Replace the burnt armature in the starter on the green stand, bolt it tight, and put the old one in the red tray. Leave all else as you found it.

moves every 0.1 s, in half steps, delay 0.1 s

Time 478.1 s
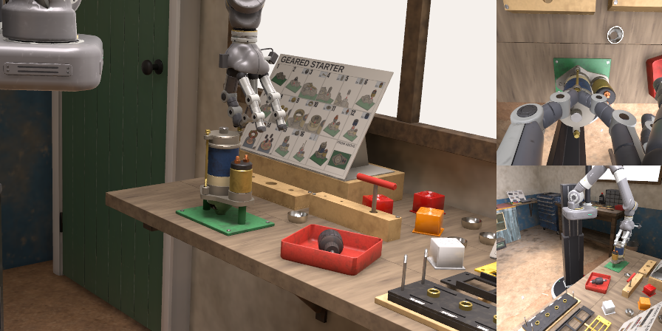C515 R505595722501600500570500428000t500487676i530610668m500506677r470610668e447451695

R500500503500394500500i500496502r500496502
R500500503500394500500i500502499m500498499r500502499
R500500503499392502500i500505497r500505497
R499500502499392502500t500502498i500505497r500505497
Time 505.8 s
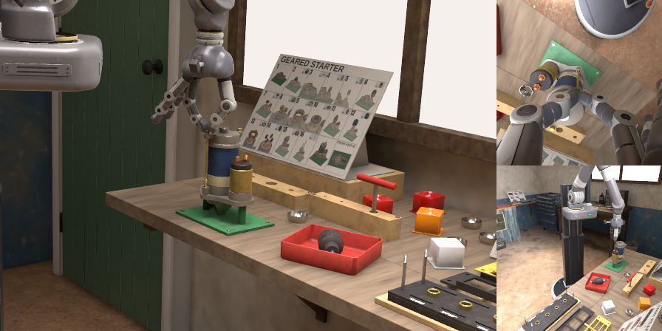C515 R486596707500600500410500544000t500487675i530613666m500506677r470613666e460441665

R506510502502612501500t500508497i500497502m500489496r500497502e482502534
R504510501500612500500t500510497i500496502m500487496r500496503e482502534
R506510499500610500500t500510496i500496502m500486495r500496503e480504533
R506510499500610500500t500511496i500496503m500485494r500496503
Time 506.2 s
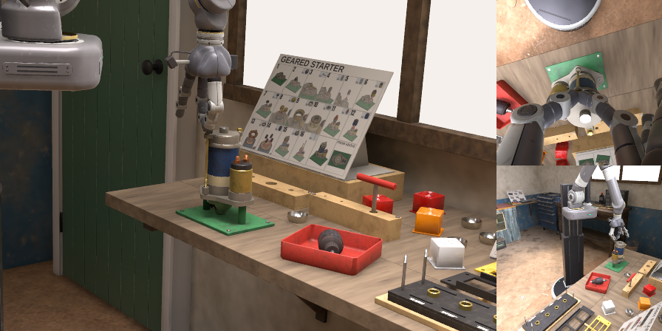C515 R486596708500600500473500596000t500488676i530611668m500506677r470611668e455441671

R506512499500610500500i500496502m500484493r500496502
R505512497500612500500t500512495i500496503m500483493
R505510497500612500500t500513494i500495502m500482492r500497502
R504510495500610500500t500514494i500496502m500481491r500496502
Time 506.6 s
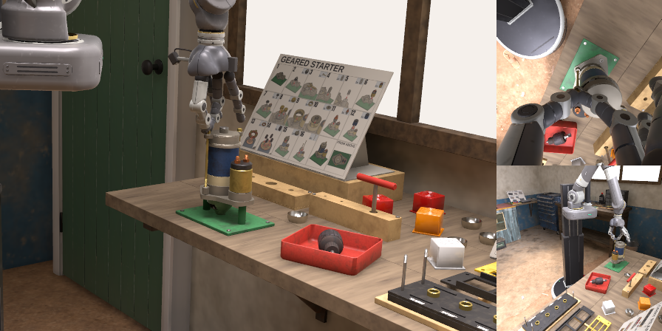C515 R487596708500600500562499579000t500488676i530605671m500506677r470605671e448441678

R502512494500610500500i500496502m500480491r500495503
R502512494500612500500t500515494i500496502m500479490r500495502
R502510494500612500500t500516493i500496502m500478489r500495502
R501510493500610500500i500495502r500495502
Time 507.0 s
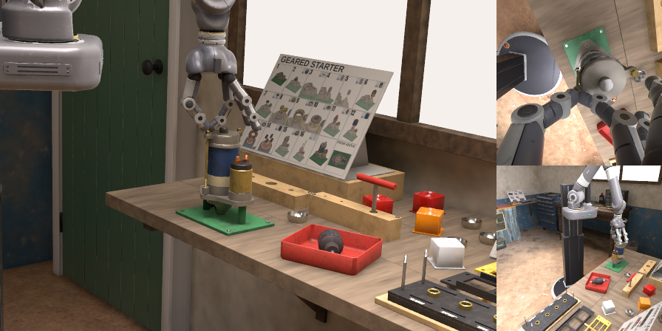C515 R487596708500600501600500507000t500488676i530600673m500506677r470600674e442442684

R499512494499610502500i500496502r500496502
R498512496499612502500e470518542
R497510495500612500500i500498501r500498501e465518541
R495510496500610500500
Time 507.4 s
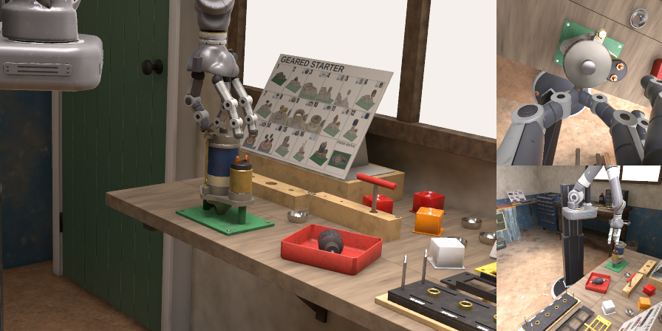C515 R487596707500600500572500430000t500489675i530596675m500506677r470596676e436444691

R497512497500610500500
R497512497500612500500
R496510499499612502500
R497512500499610502500
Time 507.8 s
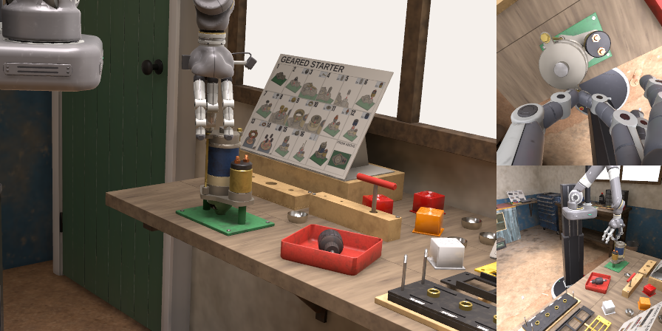C515 R487596706500600501506501400000t500489675i530595676m500506677r470595676e430446697

R496512502500602500500
R496510502498564499500m500477489
R499510502m500478489
R499510502500504500500
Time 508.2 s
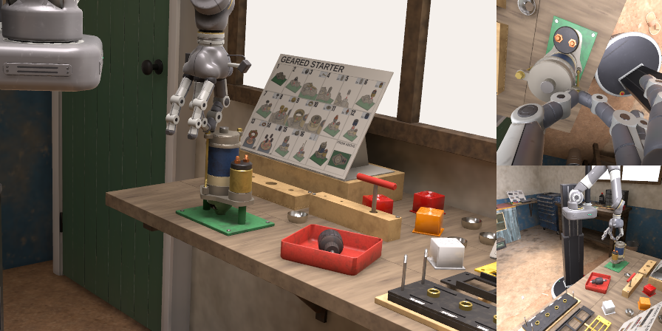C515 R486596706500600500441500419000t500489675i530595676m500506677r470595676e422451704

hold
R499510502500502500500
hold
R499502502
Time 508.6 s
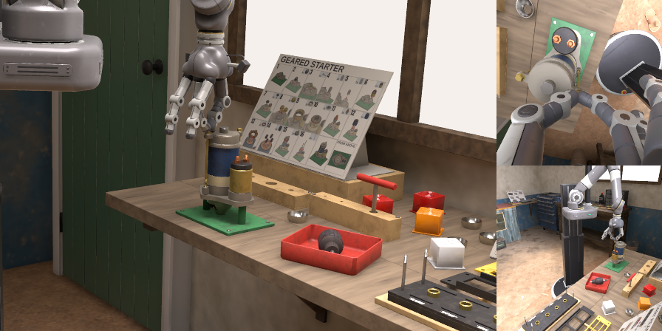C515 R486596706501600500441501419000t500489675i530595676m500506677r470595676e422451704

R499494502500494500500
R502494501500456500500
R503496500500414500500
R504498498500396500500
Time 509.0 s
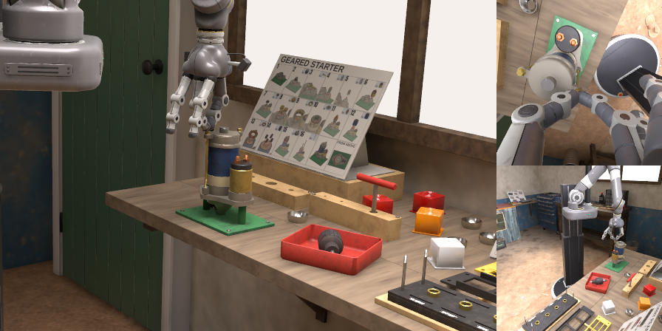C515 R486595707500600500462500407000t500489675i530595676m500506677r470595676e426448700

R504498501500392500500
R502500501500392500500
R502500501500392500500
R502500501500392500500
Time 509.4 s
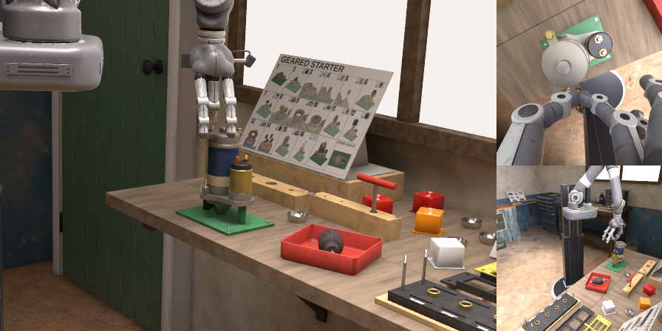C515 R487595707500600500543500410000t500489675i530595676m500506677r470595676e434444692

R502498501500394500500t500510496i500492503m500485494r500492503
R502500501500394500500t500503498i500491504m500495498r500491504
R502500501500394500500t500501499i500500501m500497499r500500501
R500500500500394500500i500511495m500497499r500511495e524494478
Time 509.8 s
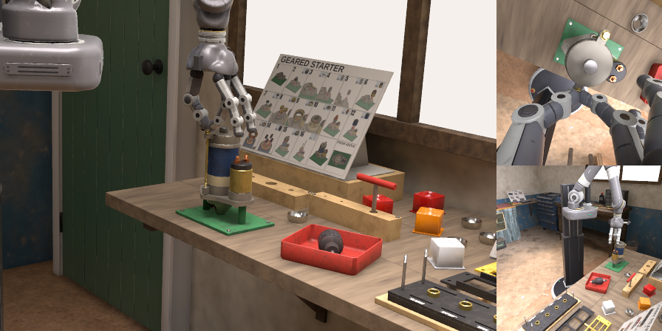C515 R487595707500600500596500472000t500488676i530589679m500507678r470589679e441441685

R499500502500392500500i500516493m500497499r500516493
R497500503500392500500t500502499i500514493r500514493
R499500502500394500500i500510495r500510495
R500500500500394500500i500506496r500506496
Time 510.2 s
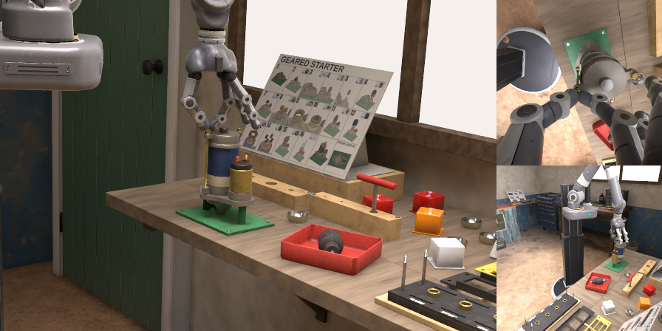C515 R487595708500600500590499544000t500487676i530603672m500507678r470603672e445440681

R500500500500392500500
R499500502498392499500i500502498r500502498
R497500500498394499500i500502499
R496500499499394502500m500498499r500501499
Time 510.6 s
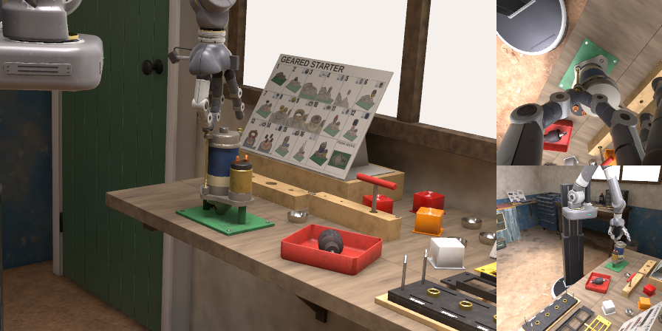C515 R487595708501600500517500599000t500487676i530609668m500507678r470609669e451440673

R498500499499394502500
R501500498500394500500
R498500499500394500500
R497500497500392500500e519504477
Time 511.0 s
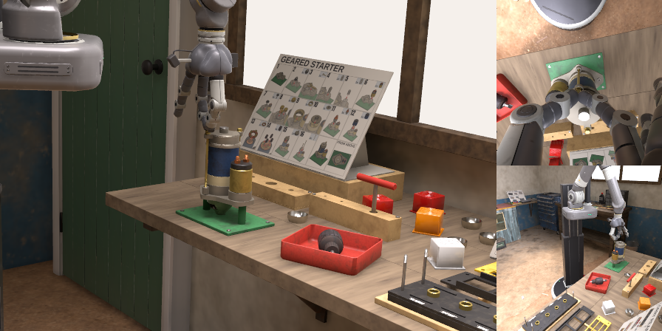C515 R487595708500600500447500585000t500487676i530611668m500507678r470610668e456440668

R497500497500392500500m500497499
R500500497500394500500
R501500498500394500500
R501500498500392500500
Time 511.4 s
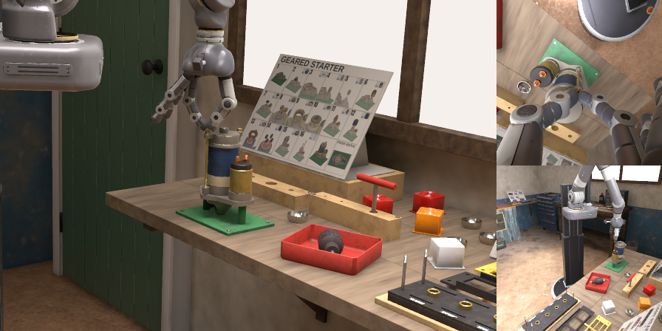C515 R486595707500600500402500518000t500487676i530610668m500507678r470610668e460441663

R500502497500400500500
R501510498500440500500
R500516500500488500500
R499512502500544500500
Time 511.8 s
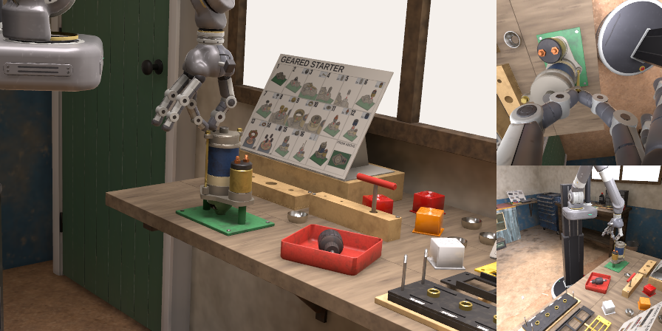C515 R486596707500600500412500452000t500487676i530610668m500507678r470610668e466443658

R499510502500590500500t500505498i500502499m500494498r500502499
R500508503500608500500i500502498m500494498r500503498e474496538
R502508504500612500500i500502498
R502508504500612500500t500505498i500502498m500493498r500502499
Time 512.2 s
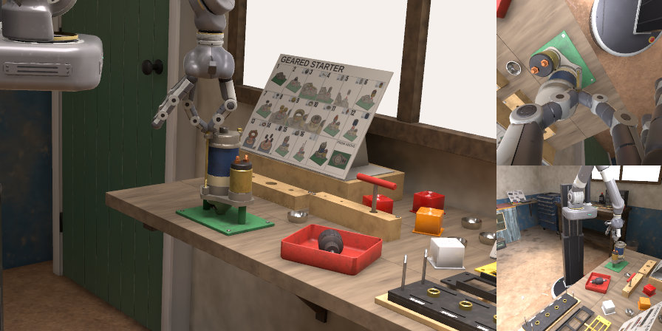C515 R486596707500600500400500503000t500487675i530612667m500507677r470612667e462442663

R503508503502612501500t500506498
R503508503500612500500t500505498m500494498
R504508501500610500500t500506498m500493498
R504508501500610500500
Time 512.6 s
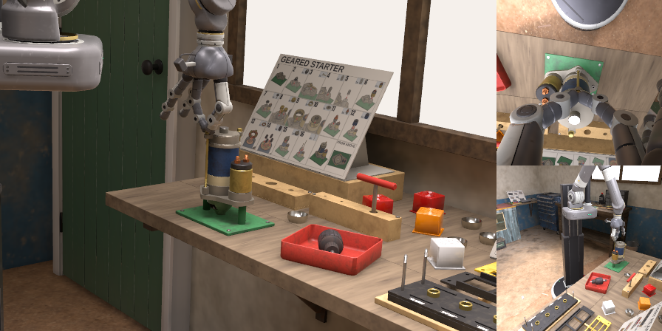C515 R486596708500600500445500583000t500488675i530614666m500507677r470614666e456441670

R504508501500610500500
R506508499500610500500
R504508498500610500500e475504536
R504508498500612500500
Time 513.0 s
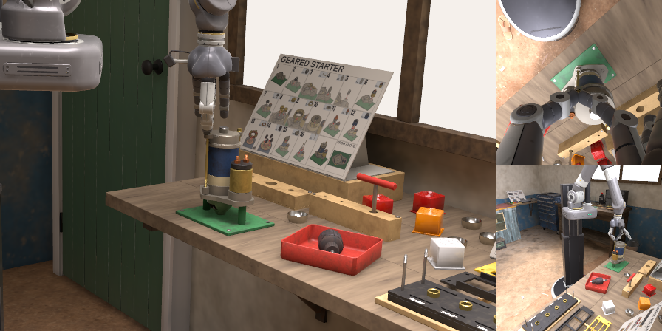C515 R486596708500600500525500597000t500488675i530614665m500507677r470614666e450441676

R504508498500610500500
R504508495500610500500
R504508495500610500500
R501508496500612500500
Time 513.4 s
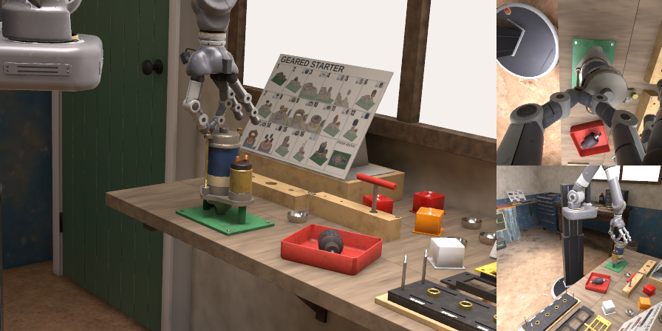C515 R487596708500600501588500547000t500488675i530614665m500506677r470614666e445441682

R501508496500612500500
R501510496498610499500
R499510494498610499500
R498508496500610500500e467516540
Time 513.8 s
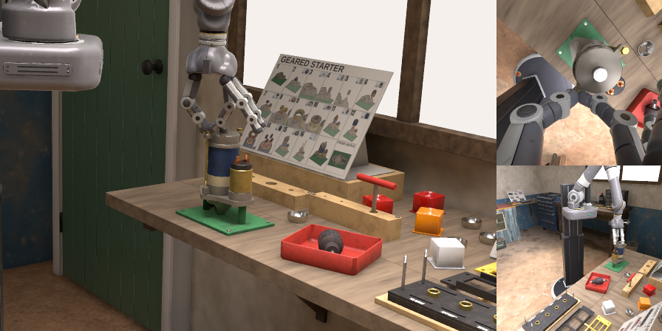C515 R487596707500600500594500466000t500488675i530614665m500506677r470614666e439443689

R498510496500612500500
R497510497500612500500
R497508497500610500500
R497508497500610500500
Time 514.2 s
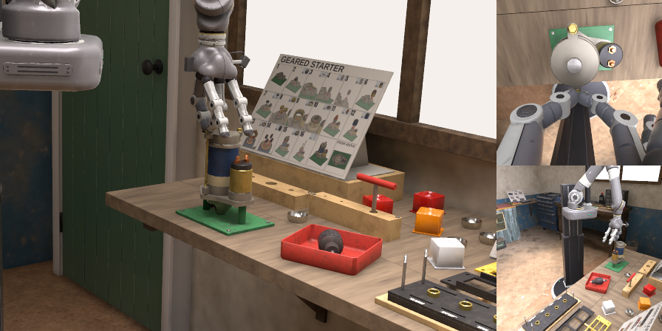C515 R487596707500600501537501407000t500488675i530614665m500506677r470614666e431446696

R497510500499610502500
R497510500499610502500
R497508500500604500500
R499508502500566500500
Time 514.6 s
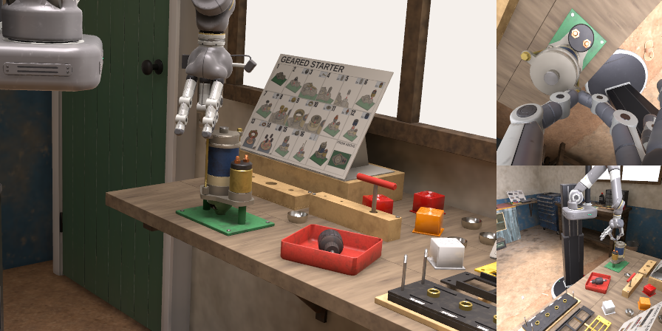C515 R486596706500600500466500406000t500488675i530614665m500506677r470614666e425450703

hold
hold
hold
R500500500
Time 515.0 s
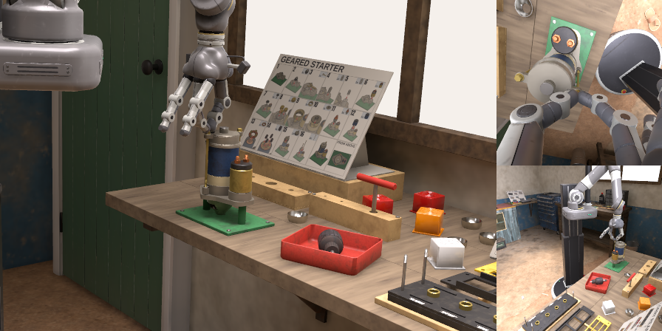C515 R486596706500600501441500419000t500488675i530614665m500506677r470614666e422453706

R500492500500494500500
R500492500500456500500m500492498
R501496498498414499500t500506498m500492497
R504498498501396498500t500507498i500499501m500490496r500499500
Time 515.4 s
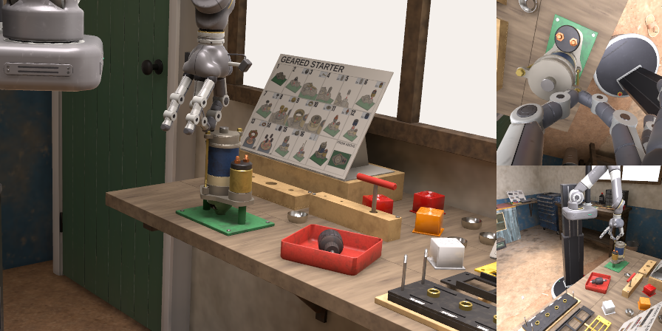C515 R486595706500600500454500411000t500488675i530614665m500507678r470614666e423451703

R504500501500392500500t500508497i500498502m500490495r500498501
R504500501500392500500t500509497i500496503m500488495r500497502
R502498501500392500500t500509496i500496503m500487494r500496502
R502498501500394500500t500510496i500496502m500486494r500496503
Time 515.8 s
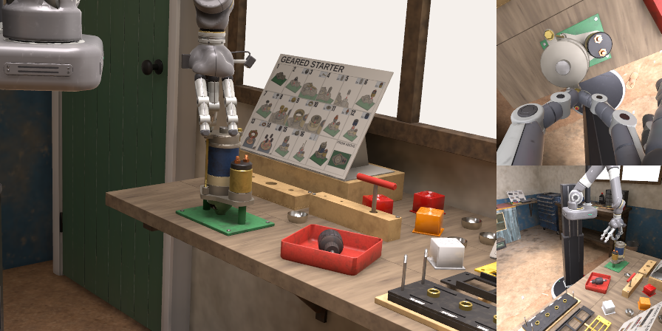C515 R487595706500600500544500410000t500488676i530611667m500506678r470611667e433444693

R502500501500394500500t500508497i500493504m500489495r500492505e529490472
R502500501500394500500t500503499i500493504m500496499r500492504
R500500503500392500500t500502499i500496502m500497499r500496502
R500500503500392500500i500501499r500502499
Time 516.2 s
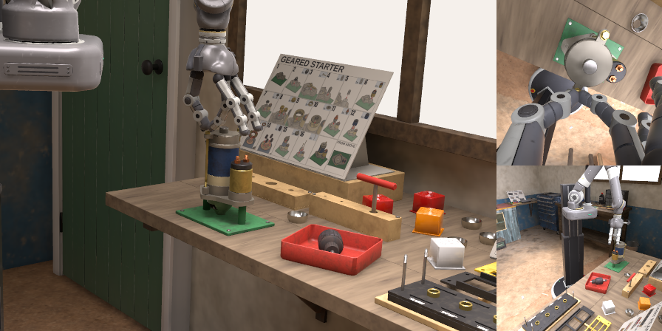C515 R487595707500600500596500472000t500488676i530604671m500507678r470603672e440442686

R500500500500394500500i500504498r500506497
R499500502500394500500i500505497m500497498r500505497
R499500502500392500500i500504498r500504498
R499500502500392500500
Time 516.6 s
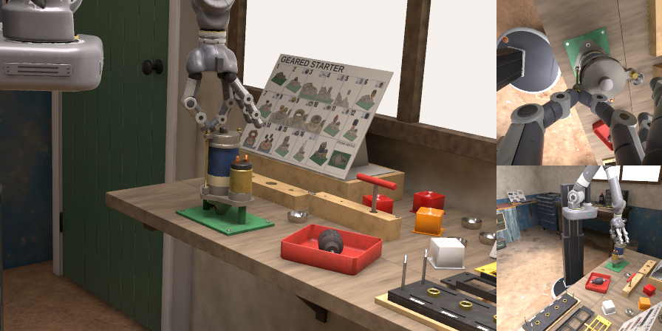C515 R487595707501600500590499543000t500487676i530607670m500507678r470607670e444441681

R499500502500394500500i500502499r500502499
R497500500498394499500
R497500500498392499500e518500481
R498500499499394502500
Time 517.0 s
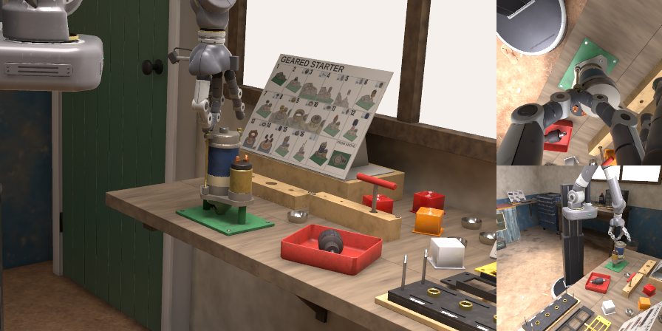C515 R487595708501600500528499596000t500488676i530610668m500508678r470610668e450440675

R498500499499394502500t500502499
R498500499500392500500
R497500497500394500500
R497500497500394500500
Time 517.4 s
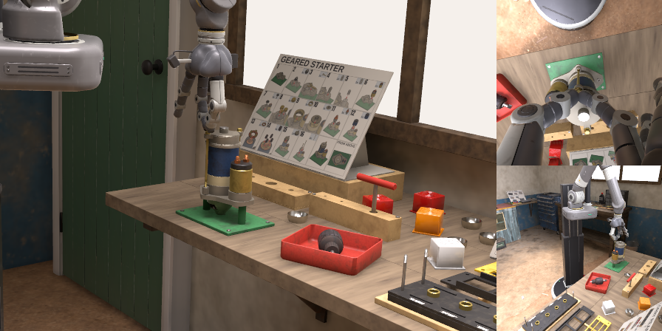C515 R486595708500600500447500585000t500488676i530610668m500508678r470610668e455440669

R500500497500394500500
R500500497500392500500m500497499e519504477
R500500497500392500500
R500500497500394500500
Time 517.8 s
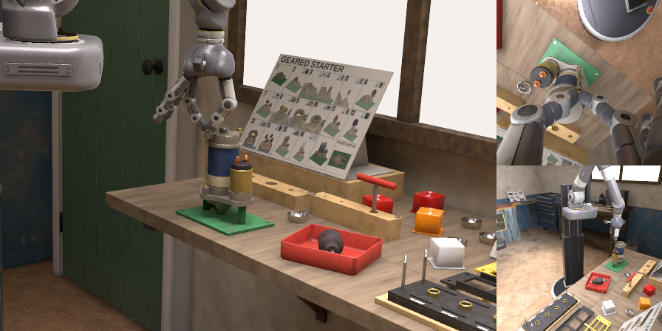C515 R486595707500600500402500518000t500487676i530610668m500508678r470610668e460441663

R501502498500400500500
R501510498500440500500
R500516500501488498500
R499512502500544500500t500504498i500501499m500493497r500501499
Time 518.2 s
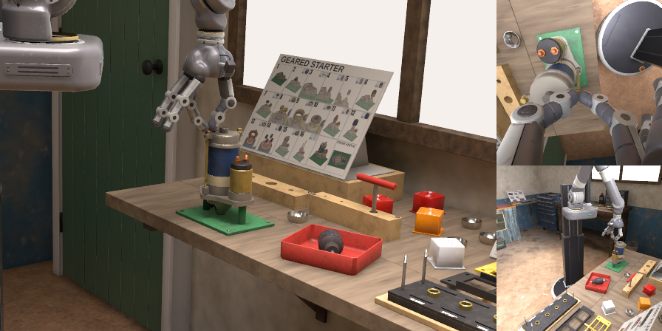C515 R486596707500600500413500451000t500488676i530610668m500508678r470610668e465443659

R499508502500590500500t500504498i500502498r500502498
R499510504500608500500t500505498i500503498m500492497r500503498
R499508504502612501500
R502508504502612501500t500504498m500493497e478498536
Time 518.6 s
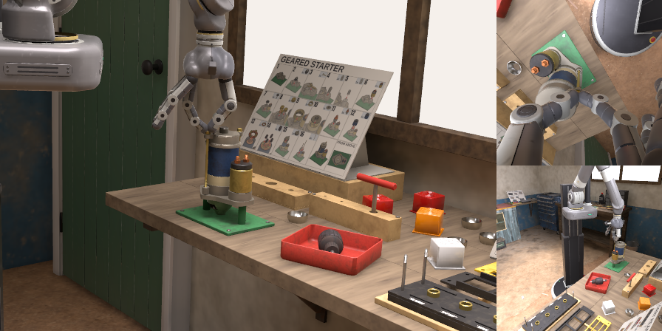C515 R486597707501600500400501503000t500488675i530612667m500507677r470612667e462442663

R502508504500610500500t500505499m500492498
R502508504500612500500t500504499m500492498
R505508504502612501500t500506499i500501499m500491498
R506508502502610501500
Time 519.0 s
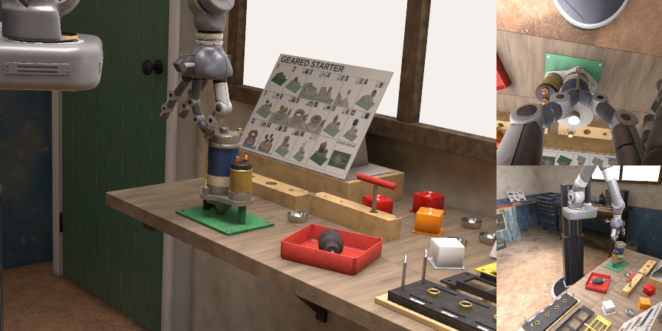C515 R486596707501600500436500577000t500488675i530613666m500507677r470613666e456441670

R506510502500610500500
R506510499500610500500
R506510499500610500500
R507510498500610500500
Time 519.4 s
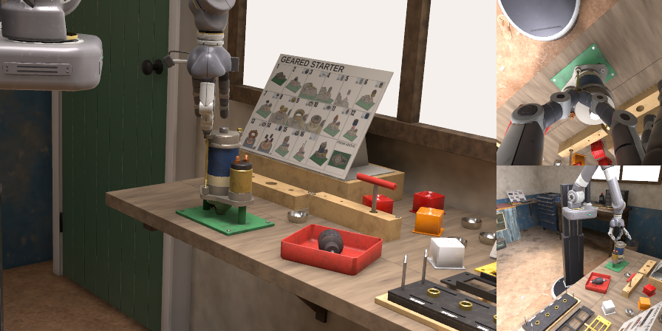C515 R486596708500600500524500597000t500488676i530614665m500507678r470613666e450441677

R505510497500612500500e476508535
R505510497502612501500e475510536
R504510495500610500500e476510535
R504510495500610500500e477510533
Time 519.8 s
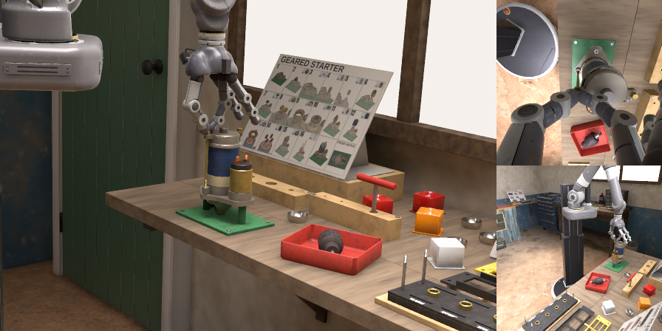C515 R487596708500600501583500555000t500488676i530614665m500507678r470613666e445442682

R502510494500610500500
R502510494500610500500
R499510494500610500500
R499510494500610500500
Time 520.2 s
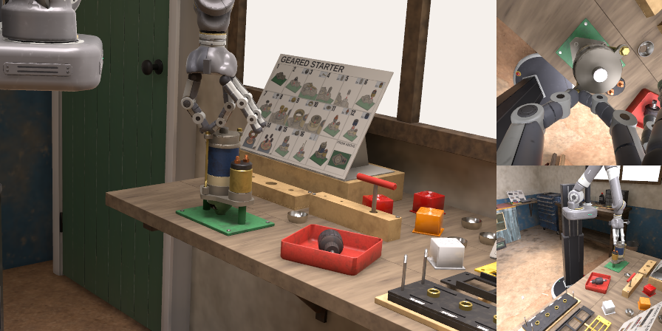C515 R487596707500600501594500465000t500488676i530614665m500507678r470613666e438443690

R499510494498610499500
R497510495497612500500
R495510496500612500500
R497510497500610500500e461528546
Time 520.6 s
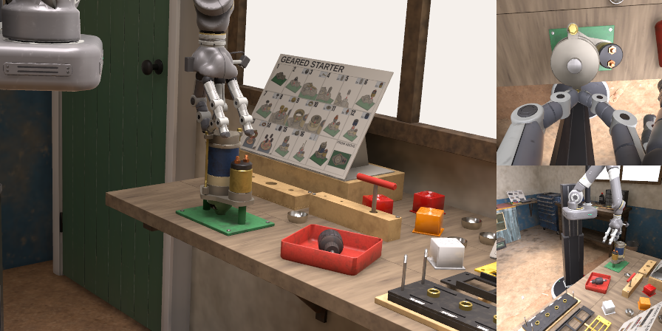C515 R487596707500600500537500407000t500488676i530614665m500507678r470613666e430447697

R497510497500610500500
R496510499500612500500
R497510500499604502500
R497510500499564502500
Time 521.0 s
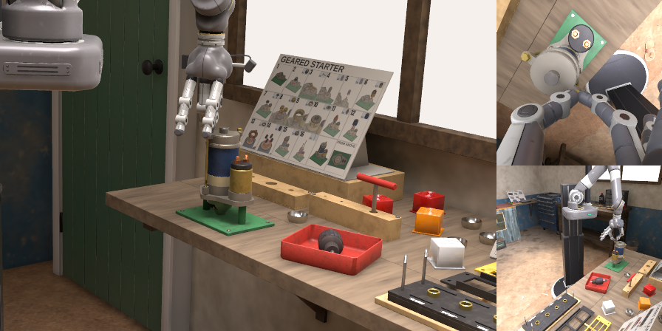C515 R486596706500600501456501410000t500488676i530614665m500507678r470613666e422453706

hold
hold
hold
R499500502
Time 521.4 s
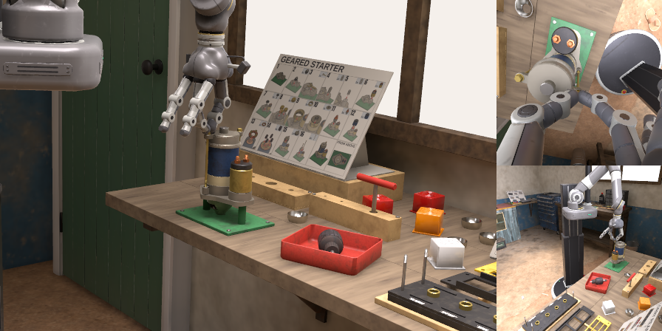C515 R486596706500600501441501419000t500488676i530614665m500507678r470613666e421454707

R500494500500494500500
R500494500500456500500r500501499
R501496498498414499500
R504498498498396499500t500507497i500498501m500490495r500499500
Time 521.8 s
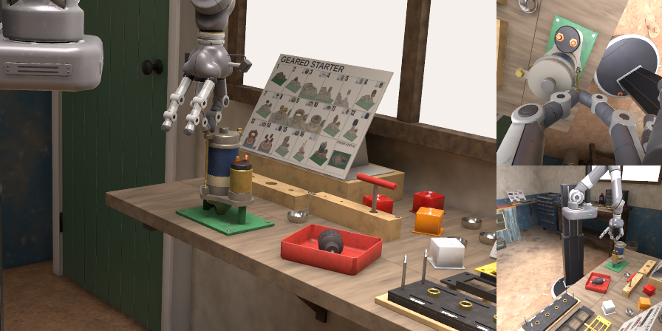C515 R486595706500600500462500407000t500488676i530614665m500507678r470614666e423450703

R504500501500392500500t500508497i500497502m500489495r500498502
R503500503500392500500i500496503m500488494r500496503
R503498500500394500500t500509496i500496503m500487494r500496503
R502498501500394500500t500510496i500496503m500486493
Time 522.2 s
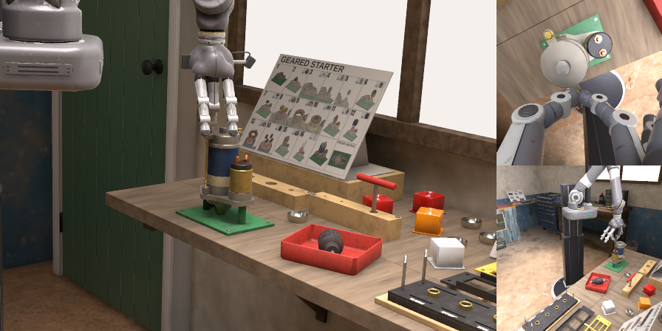C515 R487596706501600500543500410000t500489676i530611667m500507678r470612667e432445694

R502500501500392500500t500508497i500492505m500489495r500493504
R502500501500392500500t500502498i500492505m500496498r500492504e530490470
R500500503500392500500i500496502r500495503
R500500503500394500500i500502499m500496498r500501499
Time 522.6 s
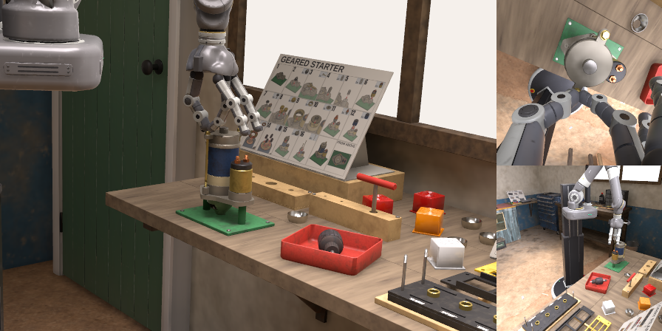C515 R487595707501600500596499472000t500488676i530604672m500507678r470604672e439442687

R500500503499394502500t500502499i500505497m500496498r500505497
R500500500499392502500i500505497r500505497
R499500502500392500500i500504497m500497499r500504498
R497500500500394500500
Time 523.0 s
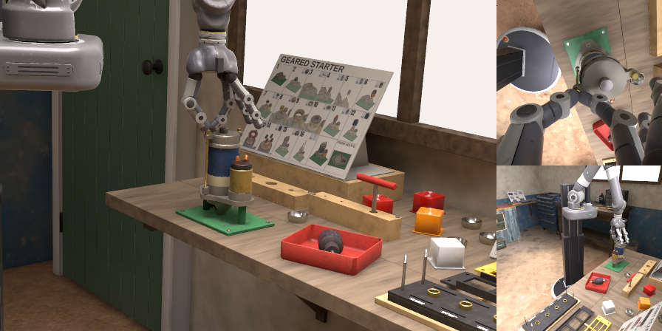C515 R487596707500600500590500544000t500487676i530607670m500507678r470607670e444441682

R497500500500394500500
R499500502500392500500
R497500500500394500500i500501500r500501499e521498478
R498500499500394500500
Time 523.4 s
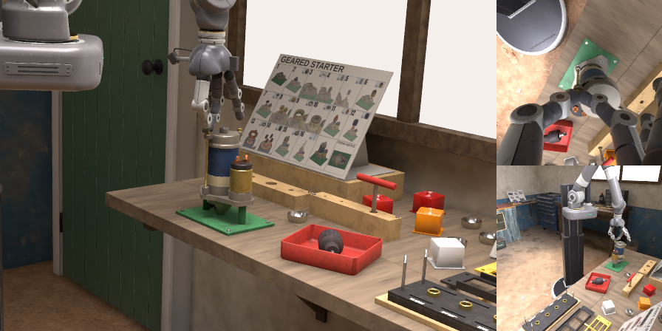C515 R487595708500600500528500596000t500487676i530610668m500507678r470610668e449440676

R497500497500392500500
R497500497500392500500
R498500499498394499500
R498500499498394499500
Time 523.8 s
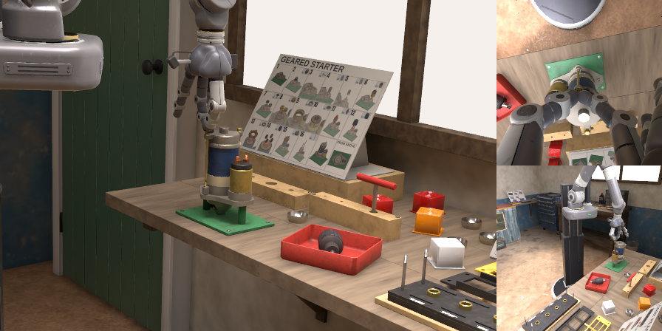C515 R486595707500600500439500579000t500487676i530611668m500507678r470611668e456440669

R498500499500394500500t500502499
R500500497500394500500e521504475
R501500496500392500500
R500500497500392500500
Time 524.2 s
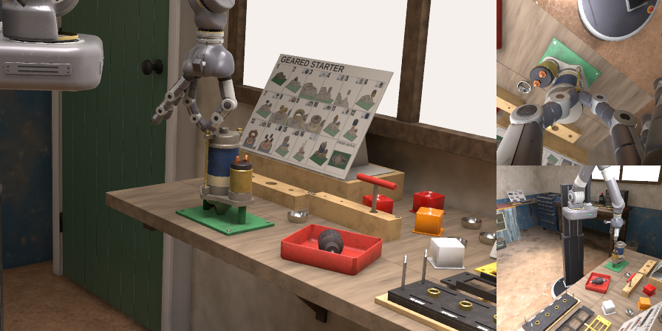C515 R486595707500600500400500507000t500487676i530611668m500507678r470611667e461441663

R501502498500402500500
R501510498500440500500
R500516500500488500500
R499512502500544500500
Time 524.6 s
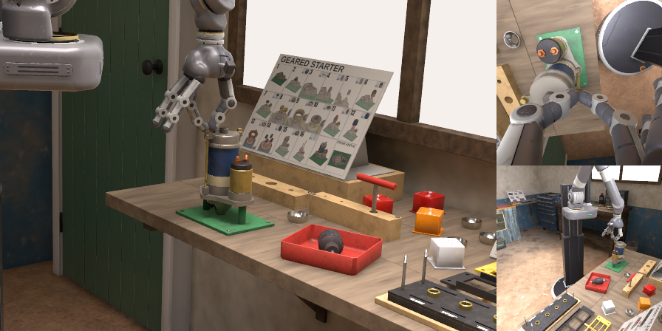C515 R486597707500600500413500451000t500488675i530610668m500507678r470611667e465443660

R499508502500590500500t500504499i500502499m500494498r500501499
R499508504500608500500i500502498r500502499e474496538
R502508504500612500500t500505499i500502498m500493498r500503498e474498538
R502508504500612500500i500503497e477500533
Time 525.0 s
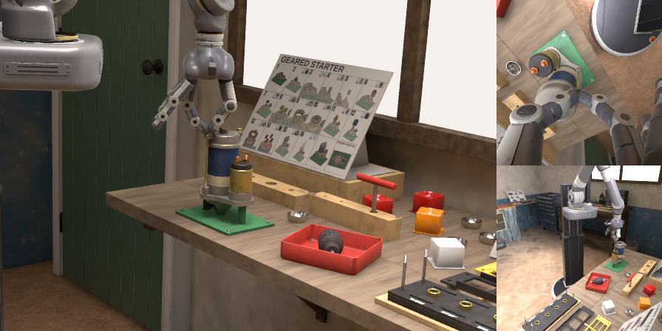C515 R486597707500600500400500503000t500488675i530612667m500507677r470611667e461442664

R503508503502610501500i500502498e480502533
R503508503502610501500
R505510504500612500500t500505498
R506510502500612500500
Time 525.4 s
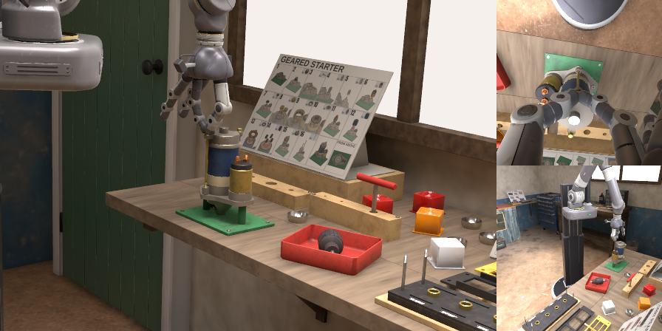C515 R486597707500600501436500577000t500488675i530614665m500507677r470614666e455441671

R506508499500610500500
R506508499500610500500t500506498m500492497
R506510499500612500500
R505510497500610500500
